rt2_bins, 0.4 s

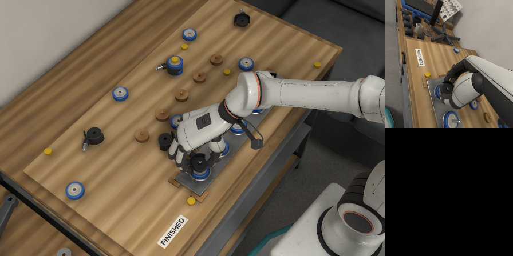R 462 157 78, 1 0 -100, 61 79 0, 43, tips 22 34 177, 34 97 178, 9 98 177, -14 61 79, -31 59 72. Base. Camera 5 650 1190, 40 -41 -82, -72 -69 -1

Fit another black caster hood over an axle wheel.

0 128 128 117 128 128 128 200 126 116 131 129 134 129 128 133 130 128 128 128 128 128 128 128 128 128
